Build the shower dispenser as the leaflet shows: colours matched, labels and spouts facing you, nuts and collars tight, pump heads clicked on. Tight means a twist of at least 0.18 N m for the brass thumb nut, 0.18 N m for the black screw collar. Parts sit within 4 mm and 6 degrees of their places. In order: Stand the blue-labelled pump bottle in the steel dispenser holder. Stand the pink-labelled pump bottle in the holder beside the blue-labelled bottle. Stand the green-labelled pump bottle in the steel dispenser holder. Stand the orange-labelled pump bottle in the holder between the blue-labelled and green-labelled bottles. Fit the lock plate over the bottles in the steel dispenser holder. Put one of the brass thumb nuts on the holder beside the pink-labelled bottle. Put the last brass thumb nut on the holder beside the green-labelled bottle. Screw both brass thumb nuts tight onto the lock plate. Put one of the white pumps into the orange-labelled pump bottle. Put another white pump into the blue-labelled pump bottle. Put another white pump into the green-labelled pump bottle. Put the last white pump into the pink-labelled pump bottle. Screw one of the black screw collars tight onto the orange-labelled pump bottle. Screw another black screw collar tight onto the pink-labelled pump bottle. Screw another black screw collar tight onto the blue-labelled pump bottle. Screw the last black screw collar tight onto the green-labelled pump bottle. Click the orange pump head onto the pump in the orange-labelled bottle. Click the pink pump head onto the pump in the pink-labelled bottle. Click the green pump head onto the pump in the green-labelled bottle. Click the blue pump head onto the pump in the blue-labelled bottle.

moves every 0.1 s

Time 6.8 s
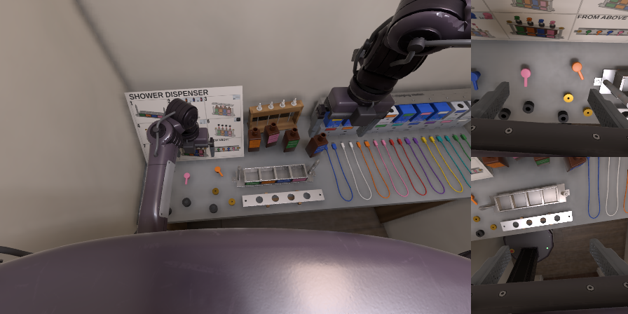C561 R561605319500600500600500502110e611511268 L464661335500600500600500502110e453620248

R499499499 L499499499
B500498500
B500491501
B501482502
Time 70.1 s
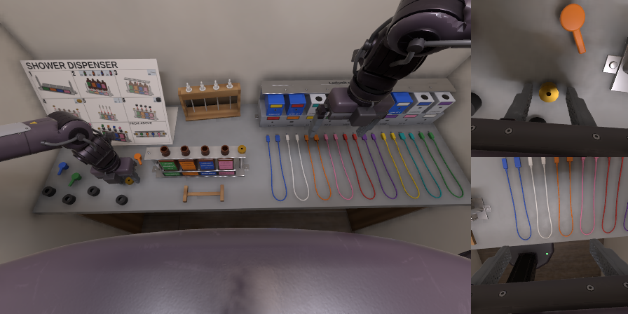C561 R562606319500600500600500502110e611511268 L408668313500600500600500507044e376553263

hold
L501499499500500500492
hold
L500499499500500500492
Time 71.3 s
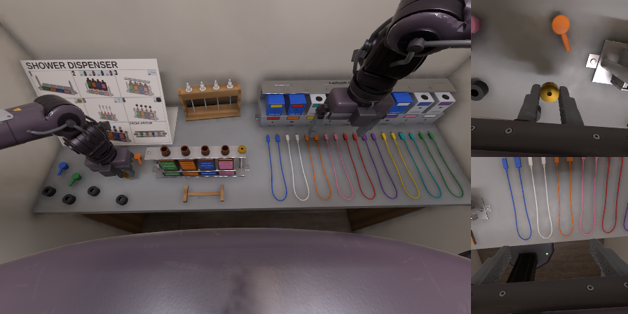C561 R562606319500600500600500502110e611511268 L411655314500600500599499511025e375550260

L518457509500496501500
L521459511500496501500
L525461512500496500500
L528465514500496500500e513485523
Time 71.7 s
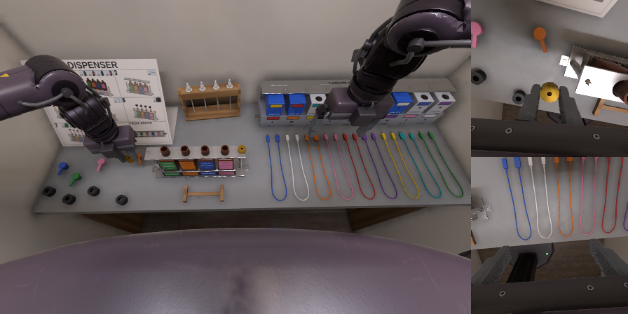C561 R562605319500600500600500502110e611511268 L421637320500600501599500517025e376546264

L531471515499496500500e517479528
L528478514499497500500e517482526
L521485510500498500500e514485519
L512492505e510487511
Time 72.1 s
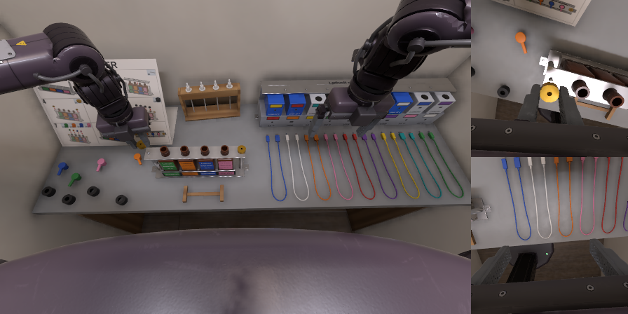C561 R562606319500600500600500502110e611511268 L431628325500600500598500521025e383538274

L504496501
hold
hold
hold
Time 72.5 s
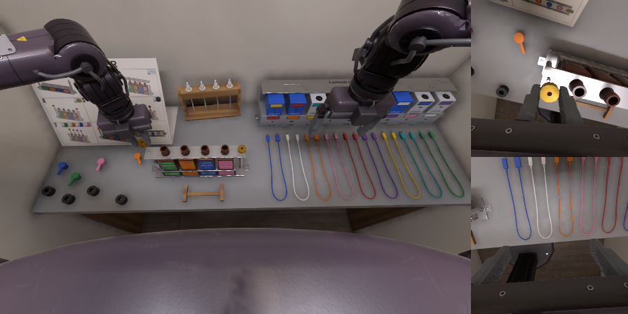C561 R562605319500600500600500502110e611511268 L432627326500600500598500521025e384535275

hold
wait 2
L499499499
hold
hold
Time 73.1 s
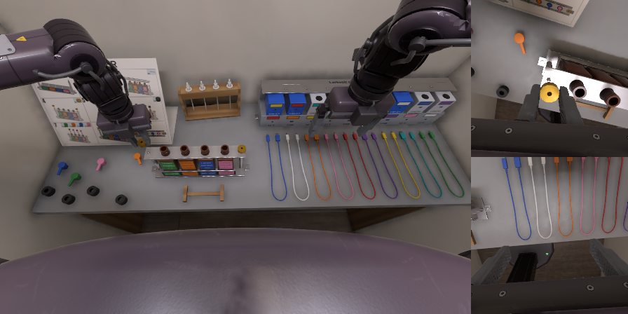C561 R562605319500600500600500502110e611511268 L432627326500600500598500521025e384535275

hold
L500508498
L500516497
L499519497
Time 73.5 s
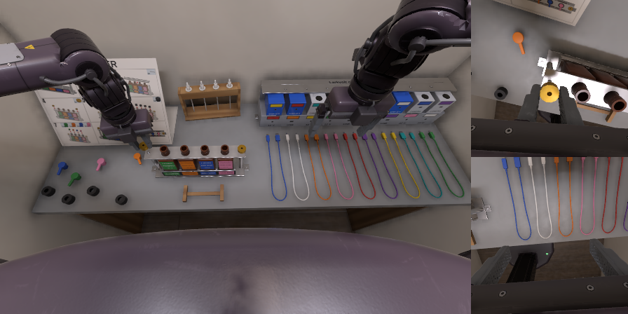C561 R562605319500600500600500502110e611511268 L431632325500600500598500521025e384537275

L500518499
L500514499
L500509499
hold
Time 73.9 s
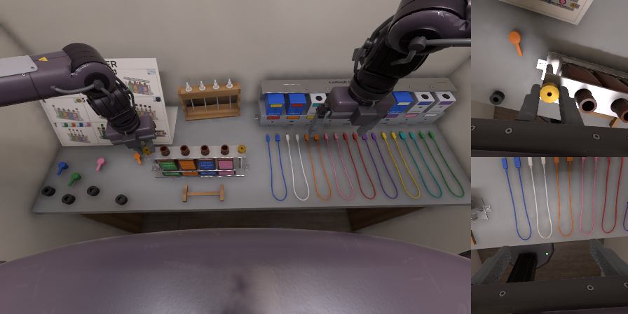C561 R562605319500600500600500502110e611511268 L431637325500600500598500521026e384540276

hold
hold
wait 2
R502499499
R506499499500500501500
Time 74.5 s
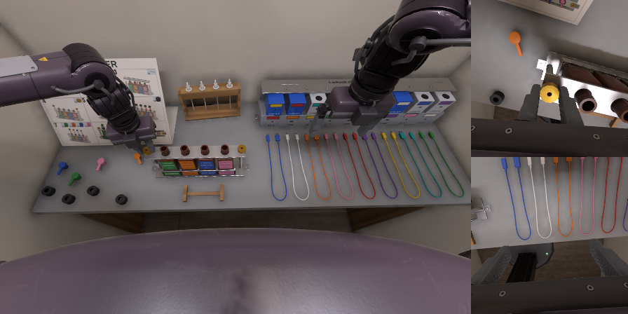C561 R562605319500600500600500502110e611511268 L431637326500600500598500521025e384540277

R509499499
R511499499501500502500e505500492
R513499499501500502500e506499489
R515499498501500503500e508502488
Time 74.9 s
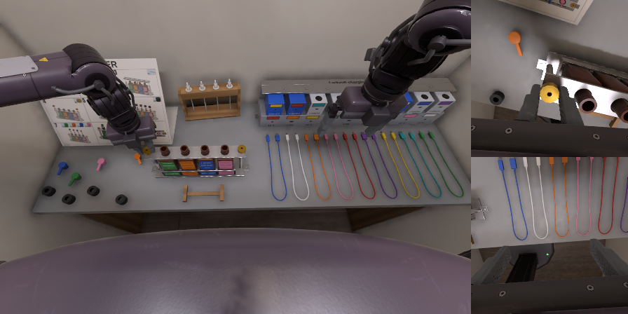C561 R568605319496600501600503502110e614512264 L431638326500600500598500521025e384540277

R516500497501500504500e510505486
R516502496501499504500e511506484
R516503495501498505500e511509483
R515504494501498507500e512511481
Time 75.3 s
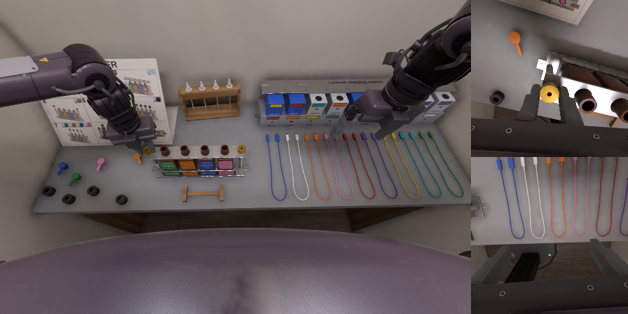C561 R575606317488599502599512504110e620515255 L431638326500600500598500521025e384540277

R513506493501498508500e512513481
R510508492502497508500e512516481
R505510492503495509500e512519481
R500511492503494511500e511523483
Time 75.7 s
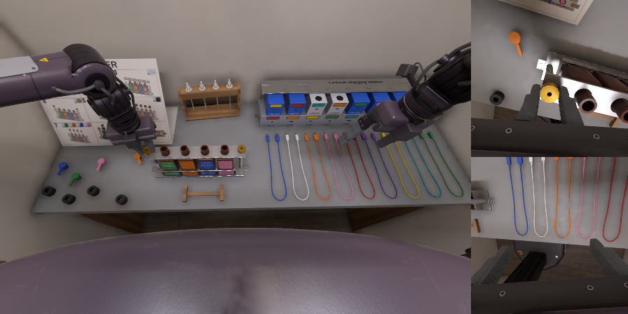C561 R578610314474596504596526511110e626523246 L431638326500600500598500521025e384540277

R494513492503493513500e510525485
R487515492505491514500e508529487
R481514493506489514500e508533489
R478511497507488513500e506535494
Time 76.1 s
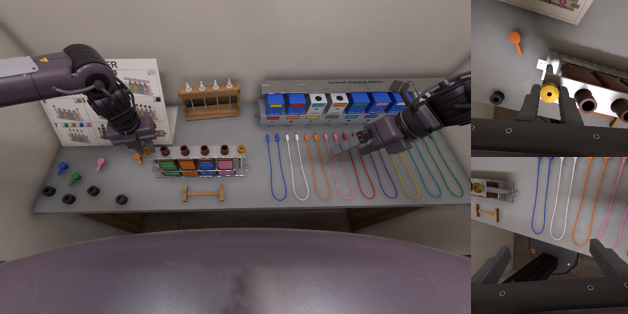C561 R572617312453588506585544527110e630537239 L431638326500600500598500521025e384540277

R477507503509488512500e502534499
R475504506511487511500e501536501
R471502507512485510500e499536506
R466500508512484510500e496536511
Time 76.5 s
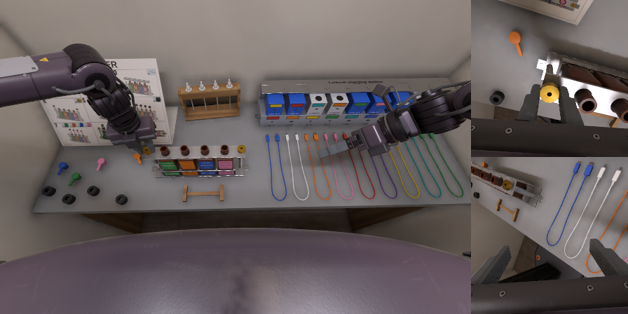C561 R561619315438578508569550551110e631551240 L431638326500600500598500521025e384540277

R457497510515480511500e494536521
R454497508515479510500e491533525
R453495507515479508500e489528527
R450493505516478507500e486523533
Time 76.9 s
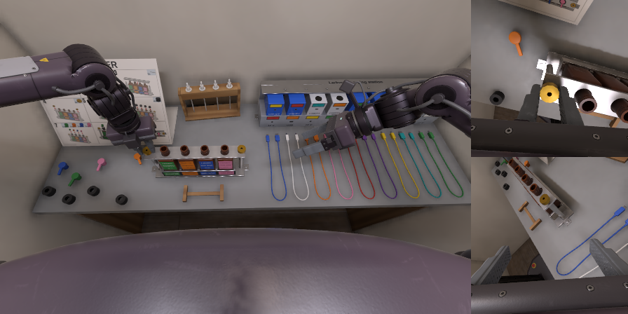C561 R540617319425567501540543581110e627565250 L431638326500600500598500521025e384540277

R450491504517476506500e484518536
R450490501517475505500e481513540
R451489498517475504500e480506540
R453490495518475503500e478501540
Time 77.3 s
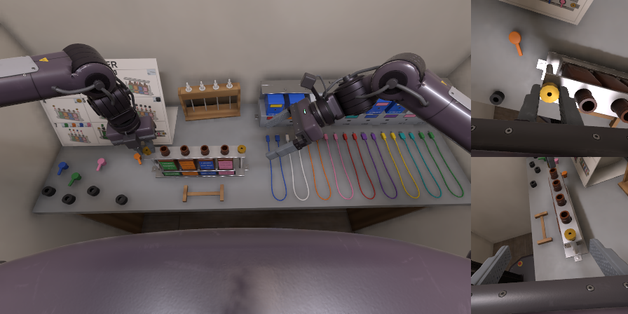C561 R518613319423562488501520598110e619571266 L431638325500600500598500521025e384540277

R456491493519474501500e476496540
R460492492519473500500e475489539
R465494491519473499500e474483538
R471497491518474497500e474478534
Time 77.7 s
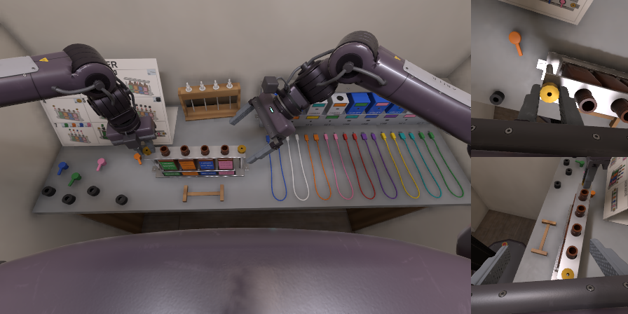C561 R501610316431568476461492592110e609566283 L431638325500600500598500521025e384540277

R476499491518475496500e473474532
R481500492518476495500e473473528
R487502495517476493500e472471523
R492504497516477492500e472468522
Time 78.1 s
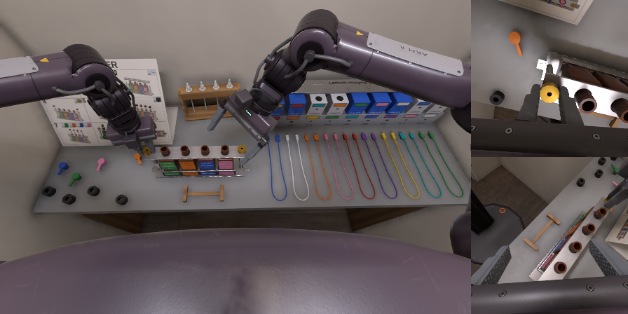C561 R493611313448581472428476565110e597554296 L432638325500600500598500521025e384540277

R496504500515478492500e473467517
R500504503515480492500e476467512
R504503505514481491500e476468509
R507503507513483490500e475472507
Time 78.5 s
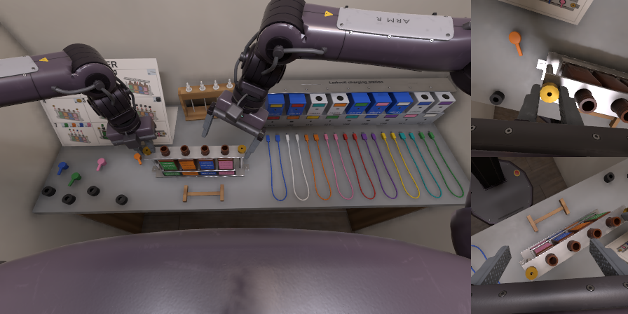C561 R494613315468592478409476534110e586539301 L432638325500600500598500521025e384540277

R509502509512484490500e478472504
R511501511511486491500e480472501
R512499512510488491500e482474499
R512498512508489491500e482478499
